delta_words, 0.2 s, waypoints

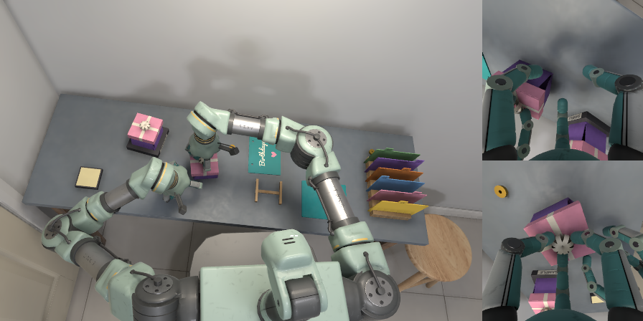R -5 1042 506, 0 100 1, -74 1 -68, 28, tips 0 -22 147, 19 11 146, -19 11 146. L -65 1080 434, 24 93 29, -58 37 -72, 65, tips 0 41 147, 35 -20 147, -35 -20 147. Base. Camera 1929, 10 90 44, 99 -11 0

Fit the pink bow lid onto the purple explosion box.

R left 1 down 5 away 1 tipaway 0 close 14t500506498i492496496m508495496 L away 1 close 1t500499500i500499500m500500500 B500501500
